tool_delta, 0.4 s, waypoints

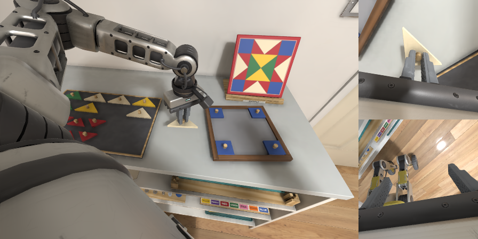R 377 194 -84, 0 100 0, 78 0 -63, 110. L 13 375 346, -1 100 1, -88 0 -47, 12. Base. Head 39 47. Camera 1253, 0 74 68, 100 0 0

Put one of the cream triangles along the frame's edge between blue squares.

R500500500500500500500 L610401499501501496488 B500500500 E500500
